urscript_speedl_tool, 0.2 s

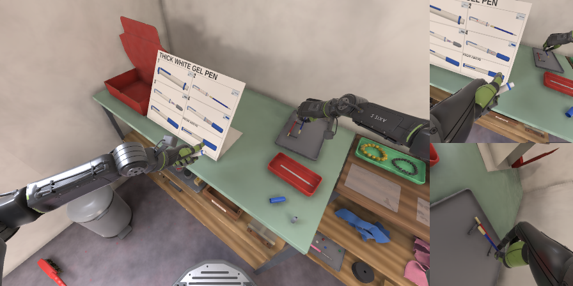R 383 513 577, 30 85 44, -83 1 56, 0, tips 15 38 125, 16 55 126, 6 44 67, -10 41 60, -22 41 55. L -49 491 316, 64 75 -16, -7 -15 -99, 0, tips 54 -100 78, 23 -46 56, 6 -44 52, -12 -42 46, -29 -42 45. Base. Head 0 49. Camera 570, 0 76 66, 100 0 0

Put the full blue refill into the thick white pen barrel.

speedl(in_tool([0.026, 0.015, -0.045, -0.18, -0.15, 0.01]), a=5) # right
rq_move(255) # right
set_thumb([0.000, 0.000, 0.000]) # right
set_index([0.000, 0.000, 0.000]) # right
set_middle([0.000, 0.000, 0.000]) # right
set_ring([0.000, 0.000, 0.000]) # right
set_little([0.000, 0.000, 0.000]) # right
speedl(in_tool([0.017, -0.015, 0.013, 0.14, 0.03, -0.17]), a=5) # left
rq_move(255) # left
set_thumb([0.000, 0.000, 0.000]) # left
set_index([0.000, 0.000, 0.000]) # left
set_middle([0.000, 0.000, 0.000]) # left
set_ring([0.000, 0.000, 0.000]) # left
set_little([0.000, 0.000, 0.000]) # left
set_base([0.000, 0.000, 0.00])
set_head([0.00, 0.00])
